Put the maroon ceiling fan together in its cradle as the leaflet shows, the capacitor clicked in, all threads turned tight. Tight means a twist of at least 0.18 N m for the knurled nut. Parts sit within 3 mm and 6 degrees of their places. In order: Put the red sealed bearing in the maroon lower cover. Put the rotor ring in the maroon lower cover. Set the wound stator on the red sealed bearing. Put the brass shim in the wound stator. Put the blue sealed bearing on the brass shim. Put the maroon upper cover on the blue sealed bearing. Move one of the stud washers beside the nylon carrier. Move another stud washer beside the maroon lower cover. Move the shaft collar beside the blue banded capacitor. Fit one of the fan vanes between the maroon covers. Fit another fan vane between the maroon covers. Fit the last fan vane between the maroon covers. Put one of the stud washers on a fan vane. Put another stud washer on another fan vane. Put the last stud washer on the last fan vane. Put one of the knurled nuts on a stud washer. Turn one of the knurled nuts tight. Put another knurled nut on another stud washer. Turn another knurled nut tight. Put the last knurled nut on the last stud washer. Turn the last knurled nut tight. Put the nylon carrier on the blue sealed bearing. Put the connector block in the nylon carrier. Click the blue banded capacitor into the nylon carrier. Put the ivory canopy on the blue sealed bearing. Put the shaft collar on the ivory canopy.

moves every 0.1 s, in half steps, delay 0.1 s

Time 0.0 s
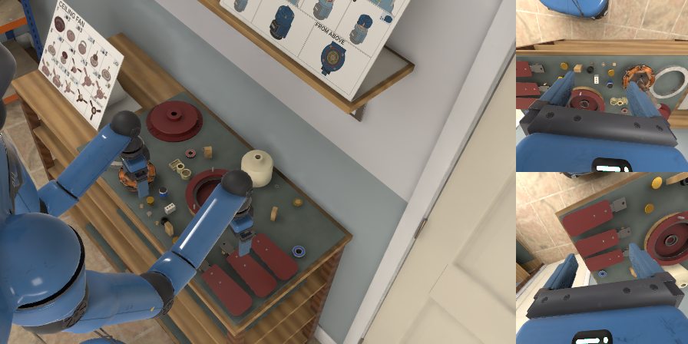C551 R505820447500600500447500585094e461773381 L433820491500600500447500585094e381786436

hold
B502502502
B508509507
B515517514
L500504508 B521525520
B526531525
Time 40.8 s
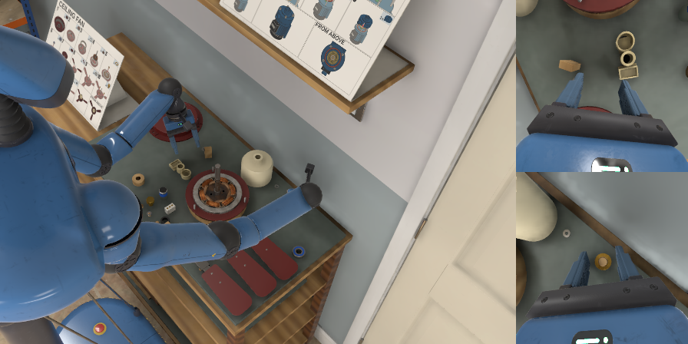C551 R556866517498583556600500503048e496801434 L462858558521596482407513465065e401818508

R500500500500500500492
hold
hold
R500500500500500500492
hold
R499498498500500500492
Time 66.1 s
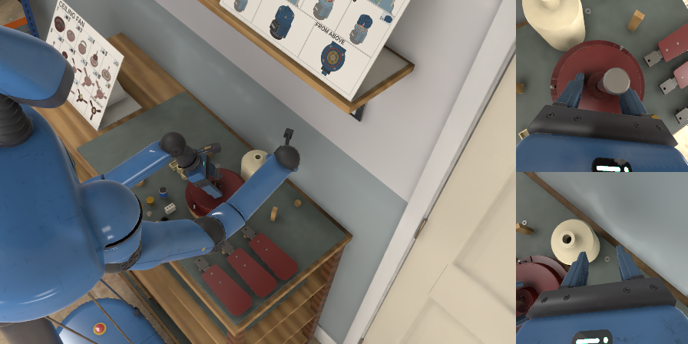C551 R538844532498583556600500503052e486805439 L489847513556583502504500400064e390829480

L456480514500508506470
L435494529501514510500
L418508542502520514500
L415516551505524517500
L419516560506528521500
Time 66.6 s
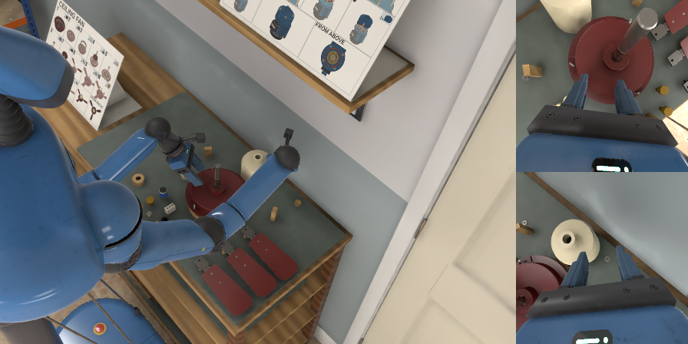C551 R538844532498583556600500503052e486805439 L472847522547588497489502401036e386829482

L431516573507530525500
L447516585510532528500
L473516595512534530500
L496516599514532529500
L519514597513530525500
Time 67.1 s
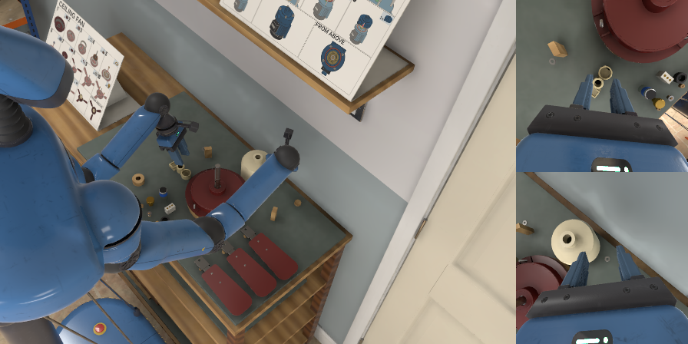C551 R538844532498583556600500503052e486805439 L461852546522597495459504409034e396824496

L534512592511528524500
L547512587511524524500
L555514576508520521500
L544522554506516515500
L530530533505510509500
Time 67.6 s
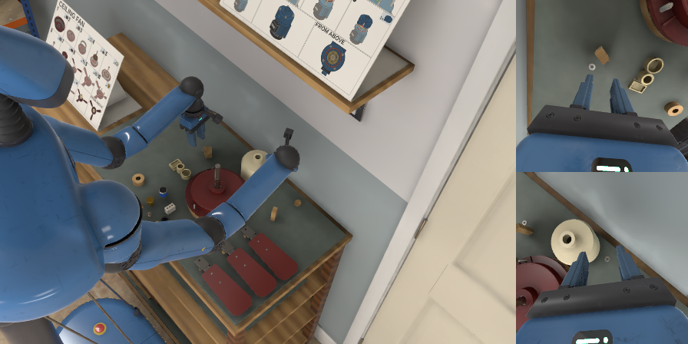C551 R538845532498583556600500503052e486805439 L472857567502600499440500420034e414809513

L517536516
L507534504
L502522499502500499500
hold
hold
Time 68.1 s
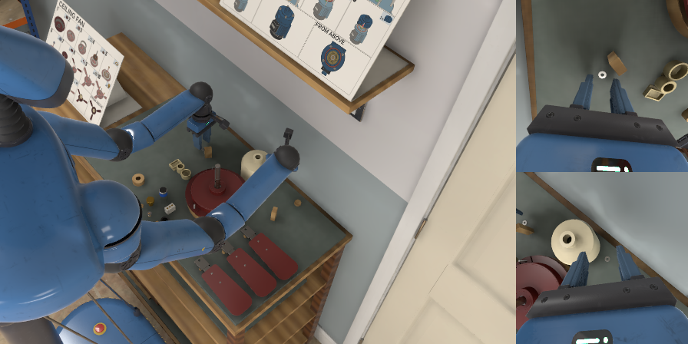C551 R538844532498583556600500503052e486805439 L474864569500600500438500421034e417807514

hold
L500512500
L498522501
L498524499
L499520498
L500514500
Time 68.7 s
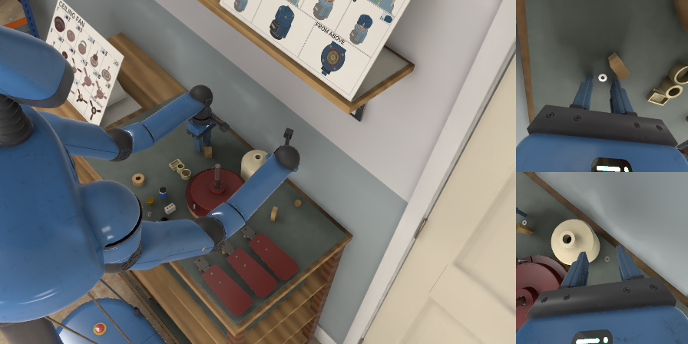C551 R538844532498583556600500503052e486805439 L474868569500600500438500421034e416807514

L500506500
L500502500
R500500500 L500502500500500500495
hold
hold
hold
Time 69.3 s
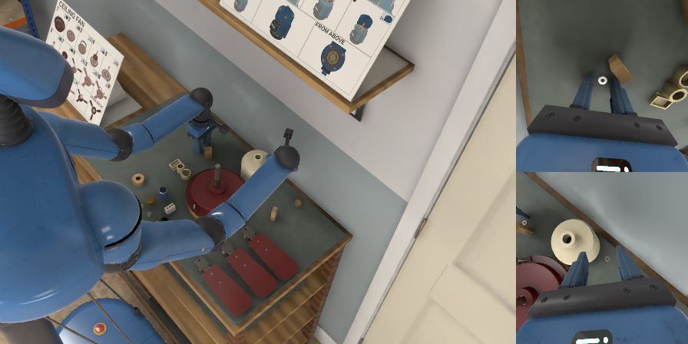C551 R538844532498583556600500503052e486805439 L474869569500600500438500421032e417807514

hold
L500502500500500500495
hold
L499502498500500500495
hold
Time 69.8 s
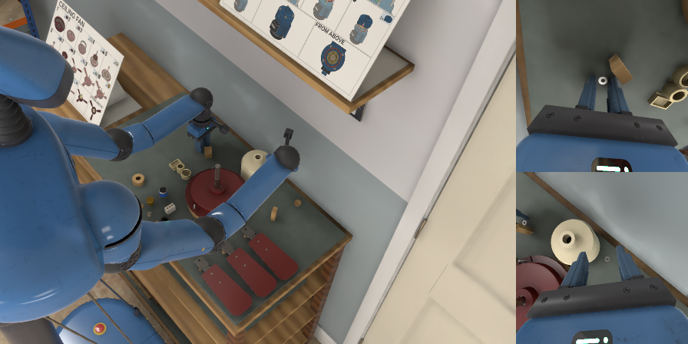C551 R538844532498583556600500503052e486805439 L474869569500600500438500421019e417807514

L500502500500500500495
hold
L500502500500500500495
hold
hold
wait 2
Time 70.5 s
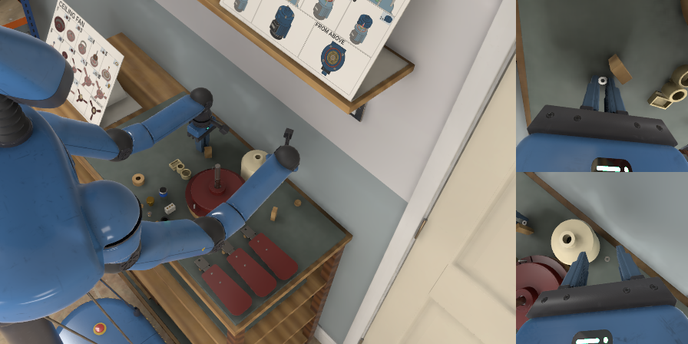C551 R538844532498583556600500503052e486805439 L474869569500600500438500421015e417807514

L489492499
L477480498
L449478498
L426484496
L424494496498500501500
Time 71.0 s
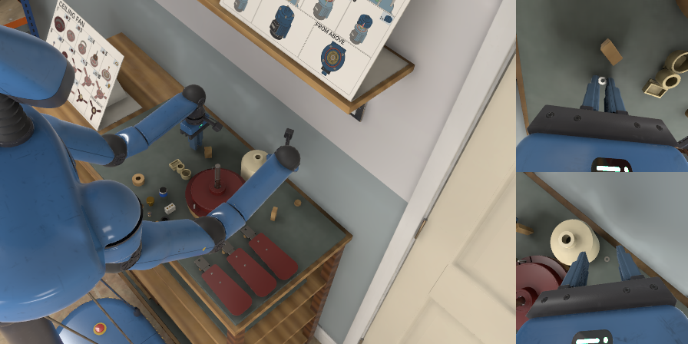C551 R538845532498583556600500503052e486805439 L464866569500600500438500421015e409813511

L439504496
L464514498
L485518500
L496516499
L498514501500502500513
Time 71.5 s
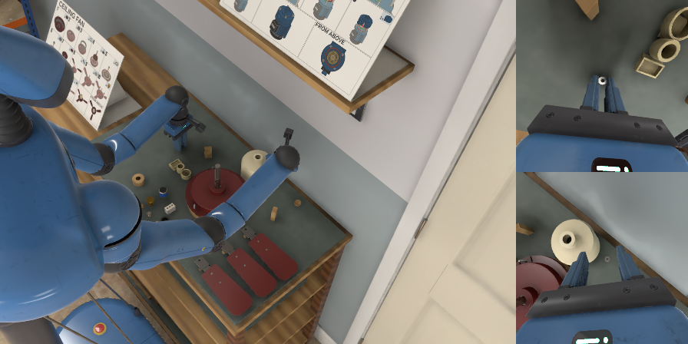C551 R538845532498583556600500503052e486805439 L455869568500600499438499421015e403817508

hold
hold
hold
hold
hold
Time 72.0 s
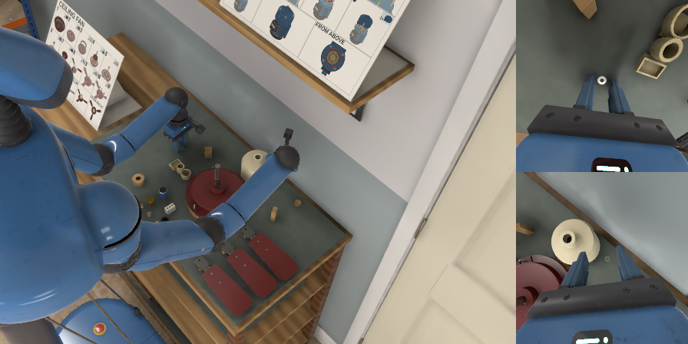C551 R538844532498583556600500503052e486805439 L455869568500600499438500422027e403817508

hold
hold
R500482500 L501490502500506500500
R501462502 L501478502500514500500
R501456502504504499500 L498476501499534502500
R500464500508512500478 L496482501499554502500
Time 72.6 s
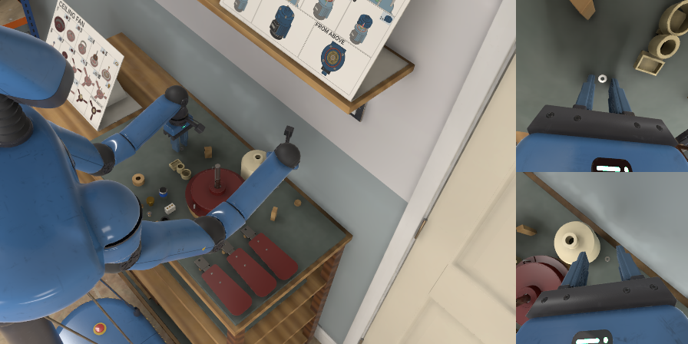C551 R538839532499583556600500502052e486804439 L455867569500600499431499427028e404817509

R502488501516524498500 L494486502499568504500
R507514504522536498500 L492488502499574504500
R507540502522536498500 L492490502499574504500
R507558502519530495500 L495490504500574506500
R504580501513520496500 L495490505500576506500
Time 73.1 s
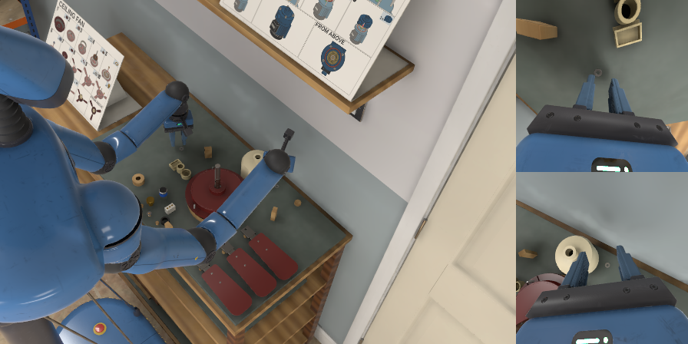C551 R539842533517572567597500476052e478814432 L453863569495600500401495485028e405816509

R502592499510512497500 L493488506502576506500
R500576500 L493488506504576505500
R501562502 L495490505504574505500
R501528504 L494488508503574503500
L492486508503576503500
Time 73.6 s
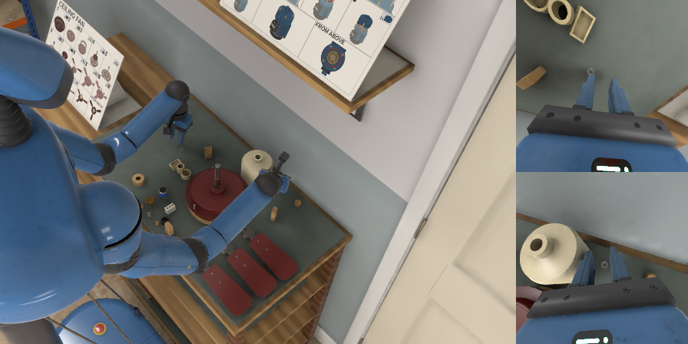C551 R540861533523568570595500469030e476816430 L452860571493599507417490554028e404817507

L492480508505576503500
L491478507505572503500
L491480507502558501500
L493482506502540501500
L497490505502520501500
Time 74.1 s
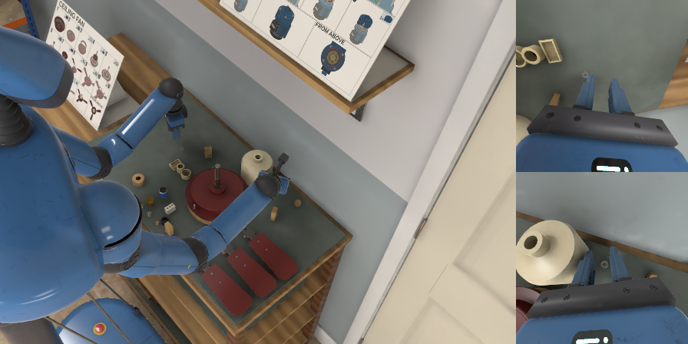C551 R540861533523568570595500469030e476816430 L449854573498599514468486594028e401819506

hold
hold
hold
hold
R500510500
R500522500
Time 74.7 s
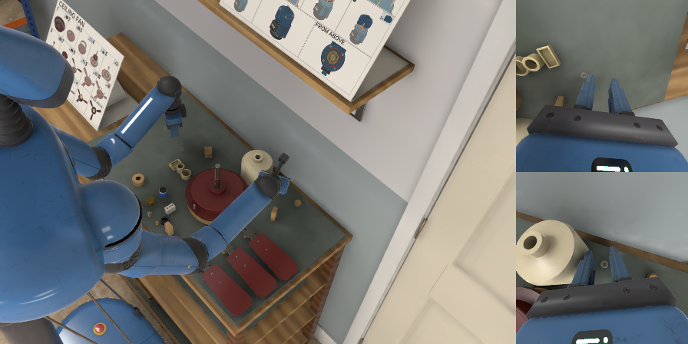C551 R540862533523568570595500469030e476816430 L449854573498599515470485594028e401819506

R500524500
R499520498
R499514498
R500508500
R500504500
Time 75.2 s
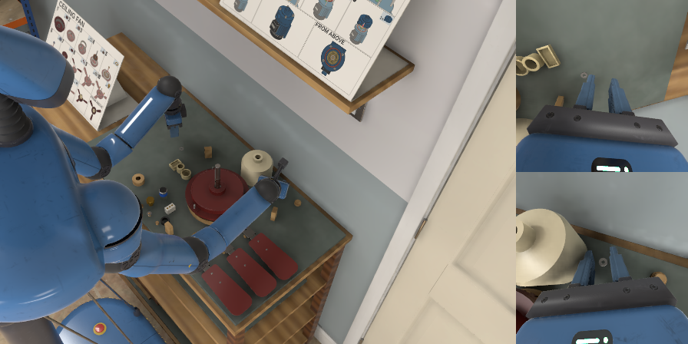C551 R540867533523568570595500469030e476815431 L449854573498599515470485594028e401819506

hold
hold
R500502500498500501497
hold
hold
R498502499500500500497
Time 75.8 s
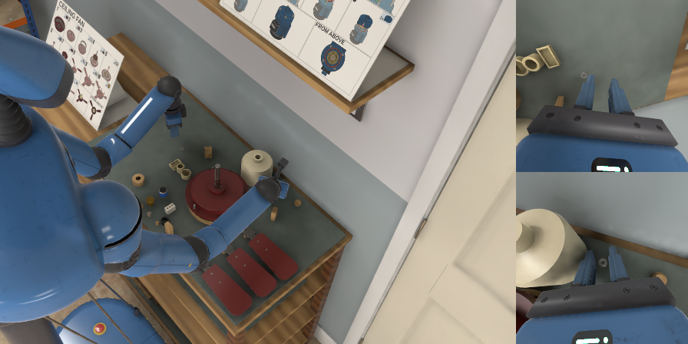C551 R540867533523568569595500469027e476815431 L449854573498599515470485594028e401819506

hold
R500502500500500500497
hold
R500502500500500500497
hold
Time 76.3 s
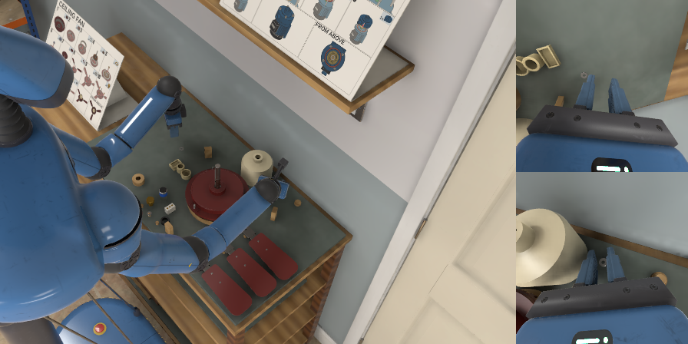C551 R540867533523568570595500469018e476815431 L449854573498599515470485594028e401819506

R500502500500500500497
hold
R500502500498500501497
hold
hold
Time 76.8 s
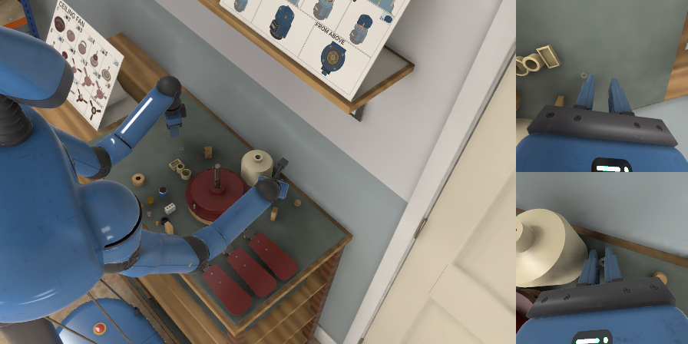C551 R540867533523568569595500469015e476815431 L449854573498599515470485594028e401819506

R499502498500500500497
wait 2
R499482498
R499462496
R500452484
R496456464500498500500
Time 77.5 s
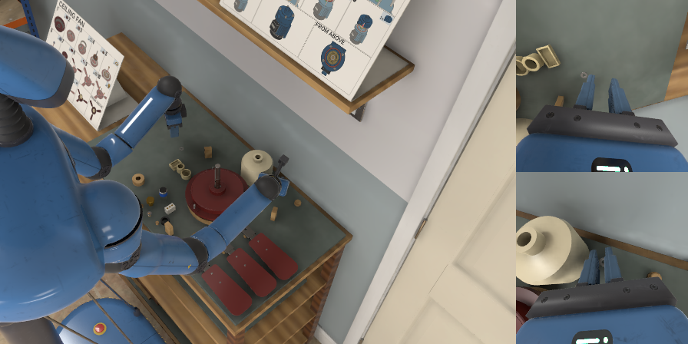C551 R540860531523568569595500469015e475817429 L450854573498599515470485594028e401819506

R488466435500494500500
R481474412500492500500
R471478402500492500500
R458480404500492500500
R446492409500490500500
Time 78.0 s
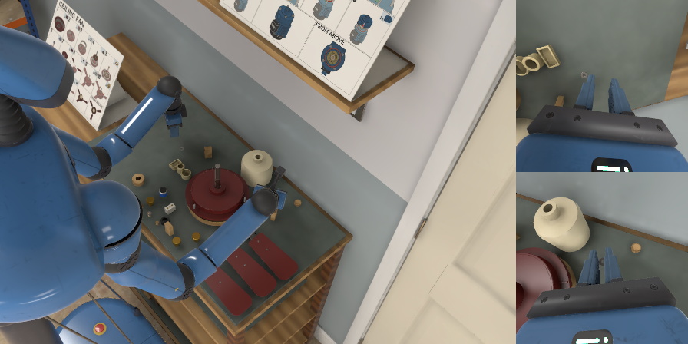C551 R533853508519568570597500475015e465826412 L450854573498599515470485594028e401819506

R433502417500490500500
R423510426500490500500
R415514434500492500500
R412518446500492500500
R418520459500492500500
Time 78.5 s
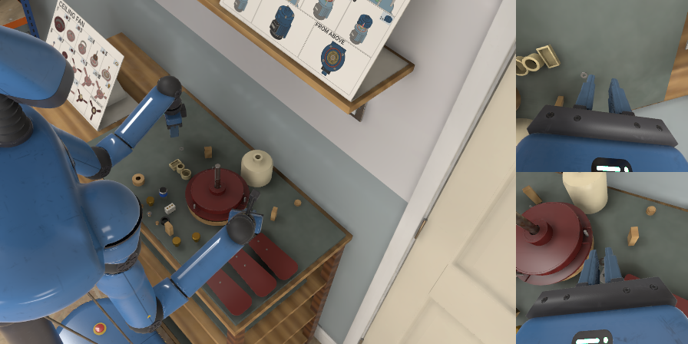C551 R511855489513568572598499483015e446831393 L449854573498599515470485594028e401819506

R443534474
R468546488
R486542496501498502500
R498532499 L500500500
R502522499
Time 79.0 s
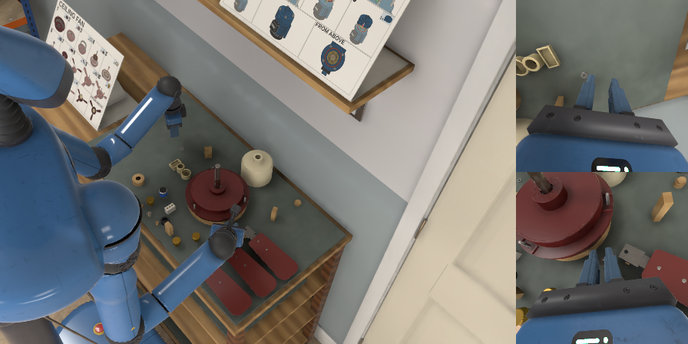C551 R503865485511568572599500485015e440831387 L449854573498599515470485594028e401819506

R500516500500500500513
hold
hold
hold
R500504500
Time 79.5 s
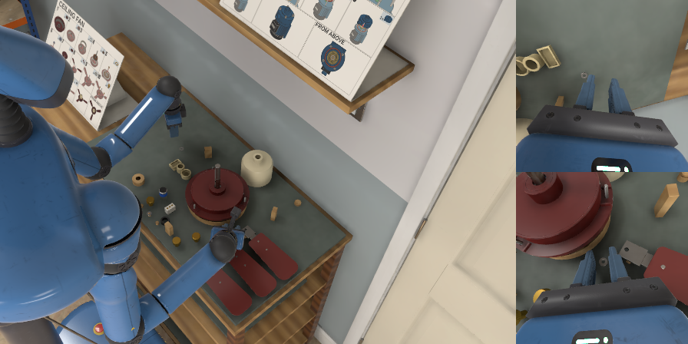C551 R503867485511568573599500485028e440831387 L449854573498599515470485594028e401819506

hold
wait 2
R497486488 L502500485500512500500
R498470478 L503500466501528502518
R502460468495496497500 L502498441503546503500
R504460455491492496500 L501496423505560505500
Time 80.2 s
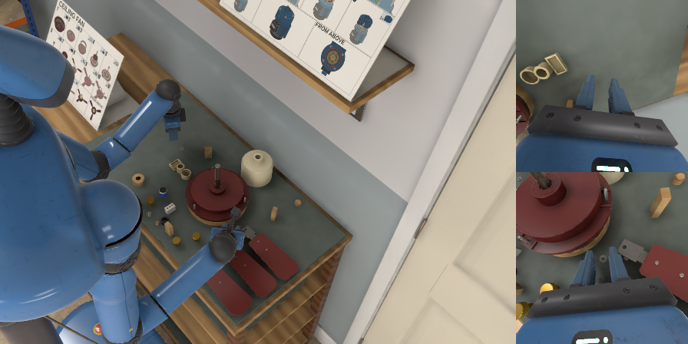C551 R503862481510569571599499487028e438831386 L450854566500599516490484598030e399822501

R514470430486488494500 L502496412508566506500
R520484407481484493500 L502498412508568508500
R520490395480480489500 L502498412509568510500
R522490392480478487500 L503498414509566510500
R522490392477478486500 L502498412510566512500
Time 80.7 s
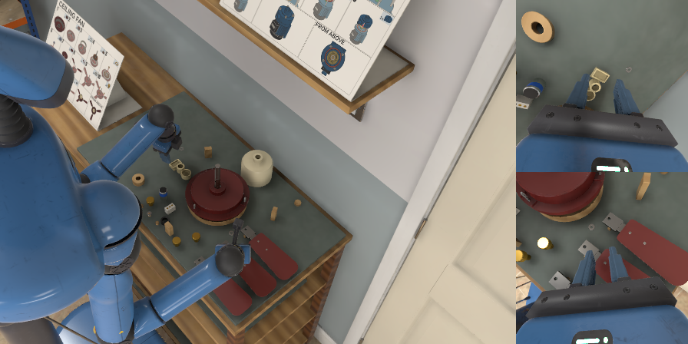C551 R508856456507579561599489503028e434830386 L450853542505597523552478582046e389828484

R522490394479478485500 L502498412510566514500
R522488394481478483500 L503498414511568516500
R523488398483478482500 L503500414513566515500
R519492418486482485500 L502504412511566516500
R513496444489488491500 L502508412511566516500
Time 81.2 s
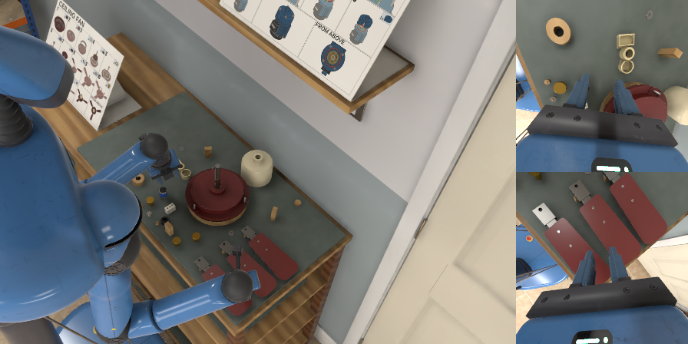C551 R513853429509587549594477525028e434830390 L451853517508595530593482531046e378831474

R506498471495494495500 L503512414509566518500
L503514416507564519500
L502516425507556517500
L501520437504546513500
L501526460503530510500
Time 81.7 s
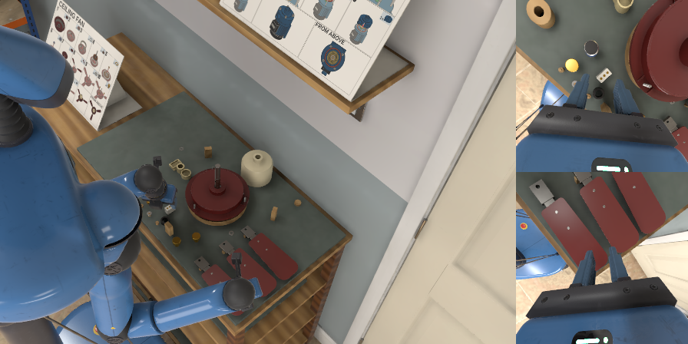C551 R514853426509588547593475528028e434830390 L451857496511594533597498475046e371831471

L501528481501514504500
L500520494498506501500
hold
hold
hold
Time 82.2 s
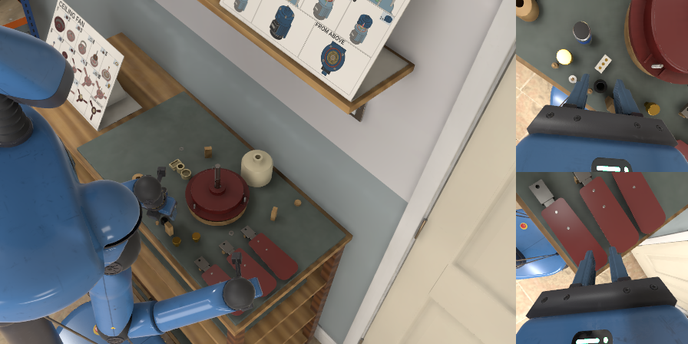C551 R514853426509588547593475528028e435830390 L451861494511594532595500468046e369831471

L500506500
L500516500500498500500
L500522500
L500522500
L500516500
L500512500
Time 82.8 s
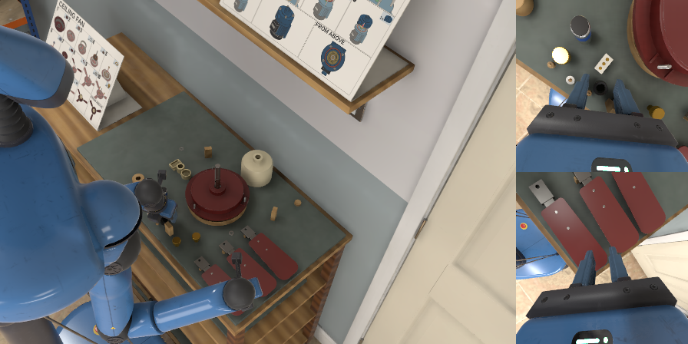C551 R514853426509588547593475528028e435830390 L452866494511594532595500469046e368831471

hold
hold
L500498500500500500460
L500500500500500500460
L500500500500500500460
hold
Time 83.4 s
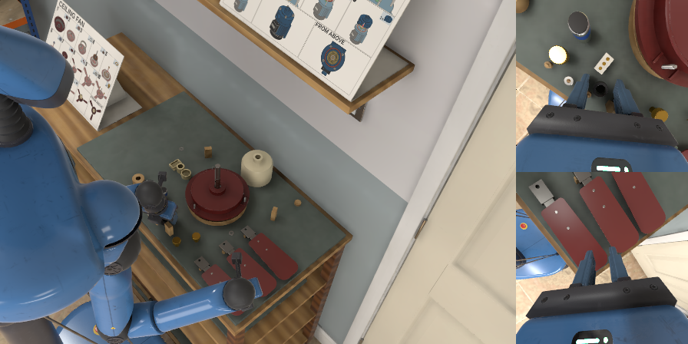C551 R514853426509588547593475528028e435830390 L452867494511594532595500469041e368831471

L500498500500500500467
hold
L500500500
hold
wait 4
L500480500502500499500
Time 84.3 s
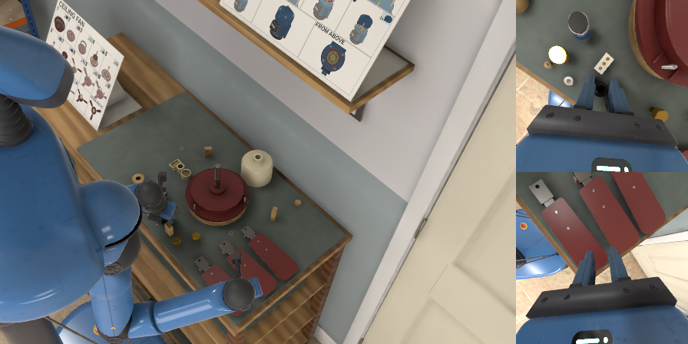C551 R514853426509588547593475528028e435830390 L452867494511594532595500469027e368831471

L500458500501500498500
L500444506501500496500
L499442517502500493500
L496458545
L491478573
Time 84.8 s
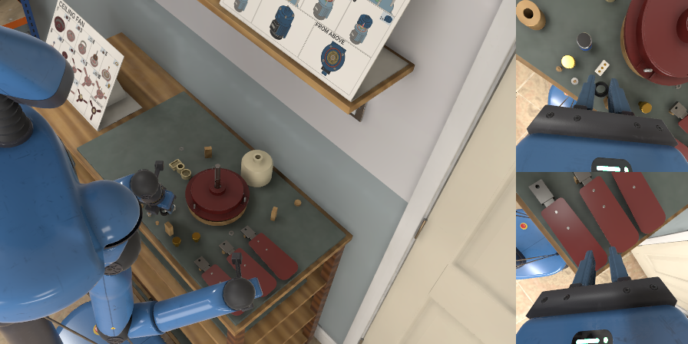C551 R514853426509588547593475528028e435830390 L451854498515593533595496469027e369831471

L489488593501500504500
L487494601
L488504599501500504500
L489516593501500504500
L491540577501500504500
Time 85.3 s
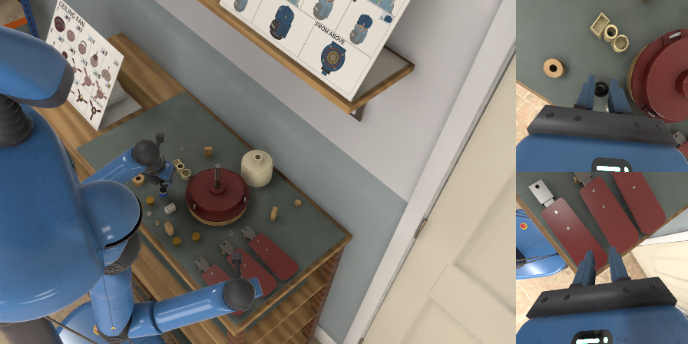C551 R514853426509588547593475528028e435830390 L448855527512594533595499469027e375831473

L492558560501500502500
L495552535
L497536513
L499524502
L500516500500500500513
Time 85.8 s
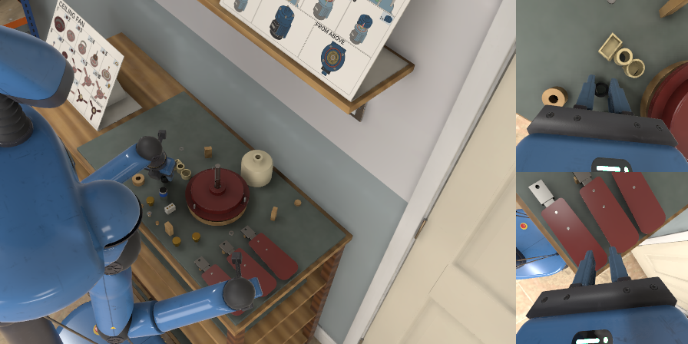C551 R514853426509588547593475528028e435830390 L447866533511594533595500469027e375831473

L500508500
hold
hold
hold
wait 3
L500482494
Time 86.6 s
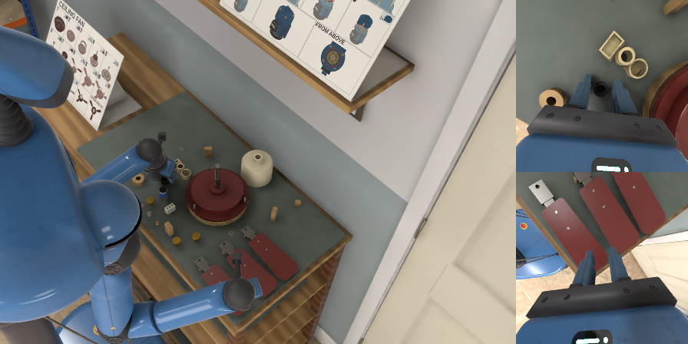C551 R514853426509588547593475528028e435830390 L447867533511594533595500469040e375831473

L503464482500498500539
L517450464501490496500
L531444448500482492500
L543444438497480490500
L552450434494476487500
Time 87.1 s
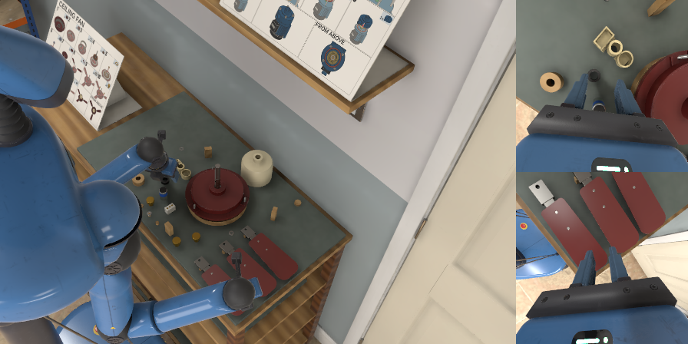C551 R514853426509588547593475528028e435830390 L452855524512593534597496478064e378831474

L562468426491474484500
L568488423489472484500
L572496422486472485500
L576498425482472488500
L579502428479472493500
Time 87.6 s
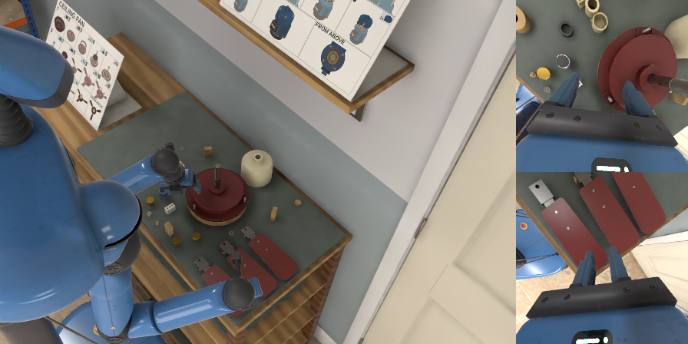C551 R514853426509588547593475528028e435830390 L469849504517594529598481504079e391829474

L581504432478472496500
L584508435478472496500
L587514438479472498500
L588518442480472502500
L587520449481470505500
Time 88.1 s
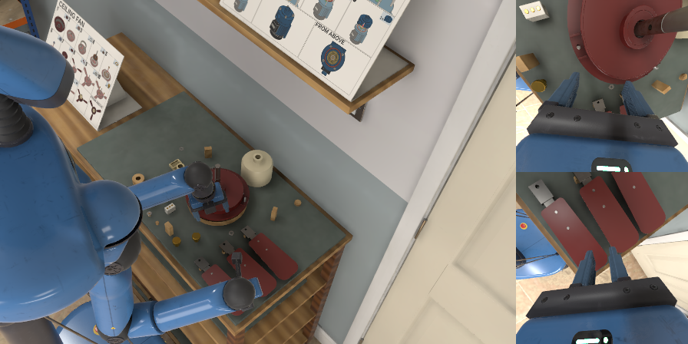C551 R514853426509588547593475528028e434830390 L492852485513598514592483534079e412821473

L589520454483470507500
L592520458486472508500
L585518464488474508500
L579516472489476505500
R500498500 L567516479493480504500
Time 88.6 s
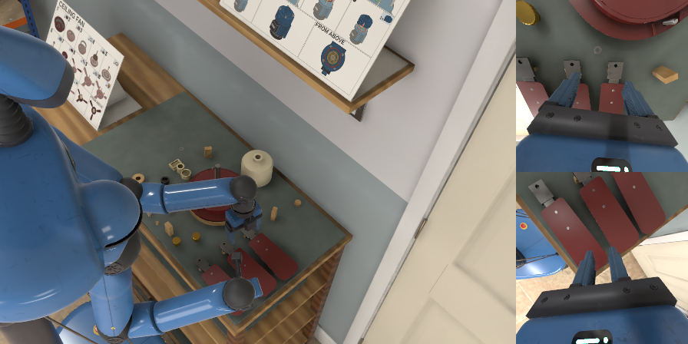C551 R514853426509588547593475528028e434830390 L516858474503600503581496559079e437804471

L552514485495486504500
L533510493496490501500
L514504498
hold
hold
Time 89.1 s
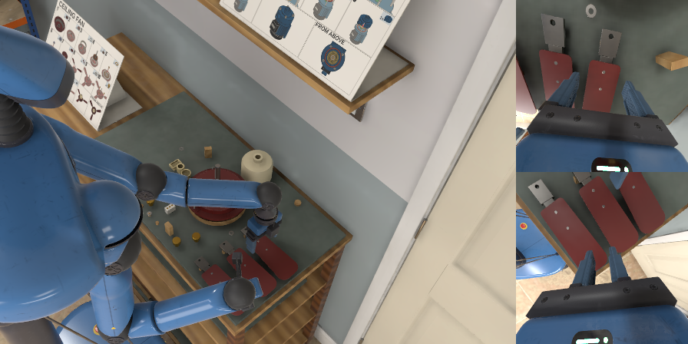C551 R514853426509588547593475528028e435830390 L526860470500600500574500567079e446792471

hold
hold
hold
L501500502
L501500502
hold
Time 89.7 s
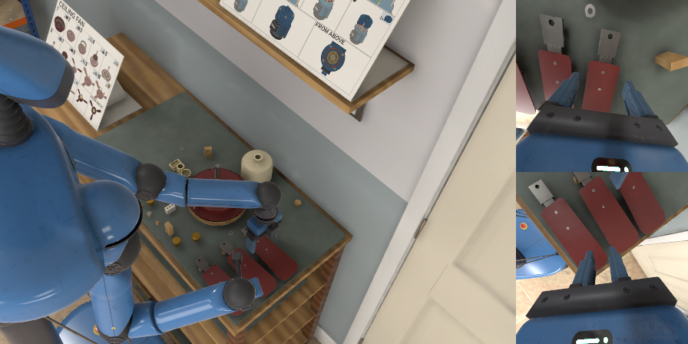C551 R514853426509588547593475528028e435830390 L526860471500600500574500567079e446792471

hold
L498512499
L498524499
L498524501
L500520500
L500514500
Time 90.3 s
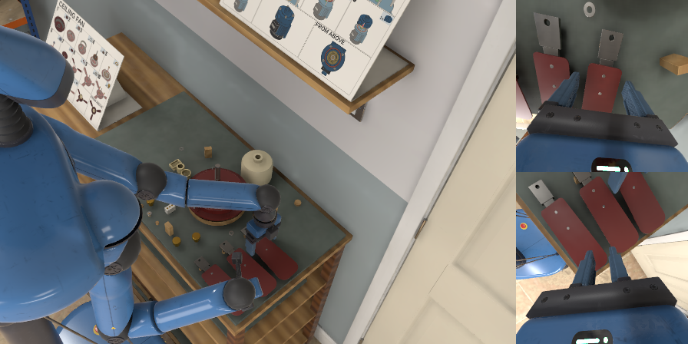C551 R514853426509588547593475528028e435830390 L526865471500600500574500567079e447791471

L500508500
hold
hold
L500500500500500500460
L500500500500500500460
L500498500500500500460
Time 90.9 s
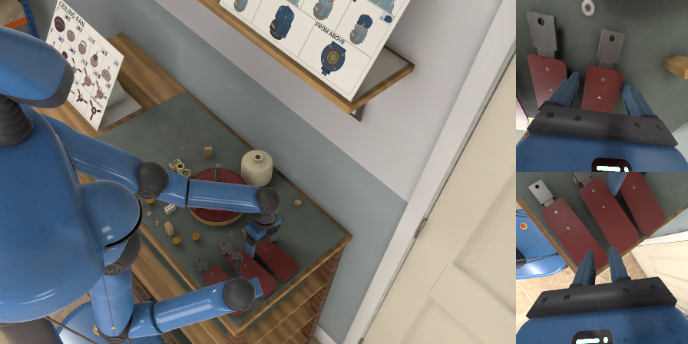C551 R514853426509588547593475528028e435830390 L526867471500600500574500567079e448791471

hold
L500500500500500500460
L500500500500500500460
L500500500500500500490
R500500500 L500500500500500500490
L500500500500500500490
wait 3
